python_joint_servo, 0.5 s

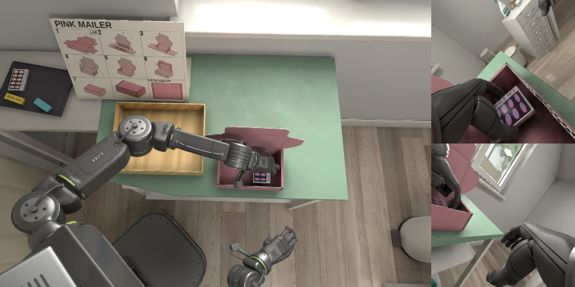R joints 2 49 -22 135 -3 -67 67, 482 -238 848, 45 7 -89, 87 -24 43, 55, tips 13 6 104, 17 73 105, 4 74 106, -11 74 102, -23 74 92. L joints 71 13 -81 74 57 -55 17, 598 -58 820, 4 6 -100, -70 72 2, 53, tips 13 -9 105, 20 -74 105, 5 -75 105, -9 -36 47, -18 -35 43. Torso joints 650. Base. Camera 349 -101 1829, 19 21 -96, 73 -69 0
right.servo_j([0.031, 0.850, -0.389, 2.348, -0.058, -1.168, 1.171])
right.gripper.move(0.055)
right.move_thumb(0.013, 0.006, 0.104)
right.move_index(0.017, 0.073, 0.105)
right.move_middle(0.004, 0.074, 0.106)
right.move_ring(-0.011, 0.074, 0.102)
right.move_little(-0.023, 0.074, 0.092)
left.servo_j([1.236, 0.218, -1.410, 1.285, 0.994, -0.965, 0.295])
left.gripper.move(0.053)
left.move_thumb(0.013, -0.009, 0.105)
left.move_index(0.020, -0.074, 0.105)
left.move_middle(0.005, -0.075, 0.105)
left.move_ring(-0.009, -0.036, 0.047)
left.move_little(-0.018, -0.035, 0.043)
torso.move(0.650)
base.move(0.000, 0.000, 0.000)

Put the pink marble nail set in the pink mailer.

right.servo_j([0.031, 0.850, -0.389, 2.346, -0.056, -1.166, 1.171])
right.gripper.move(0.054)
right.move_index(0.018, 0.073, 0.105)
right.move_middle(0.004, 0.073, 0.106)
right.move_little(-0.023, 0.075, 0.091)
left.servo_j([1.192, 0.201, -1.421, 1.231, 0.963, -0.902, 0.276])
left.gripper.move(0.038)
left.move_thumb(0.015, -0.031, 0.101)
left.move_index(0.019, -0.062, 0.105)
left.move_middle(0.005, -0.065, 0.104)
